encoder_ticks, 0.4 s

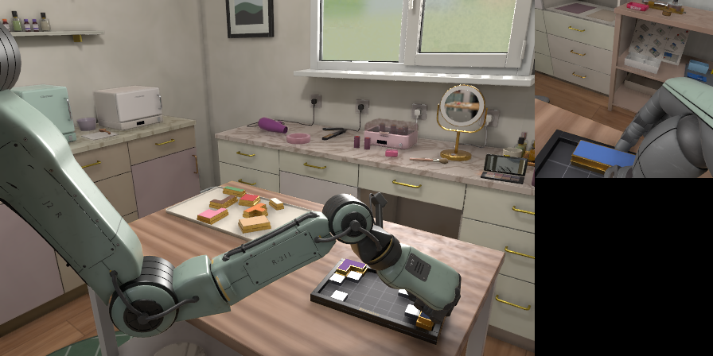R joints 56 21 93 -11 -70 55, 455 -596 37, 45 -9 -89, -21 -98 -1, 8, tips 21 37 149, 22 74 151, 8 54 76, -13 52 67. Torso joints 637. Base. Camera -239 -572 520, 87 37 -33, 39 -92 -3
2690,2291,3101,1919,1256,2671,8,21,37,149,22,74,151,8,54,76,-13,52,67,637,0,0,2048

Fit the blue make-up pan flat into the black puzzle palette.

2690,2291,3100,1919,1256,2671,10,21,35,149,22,76,151,8,54,76,-13,52,67,637,0,0,2048
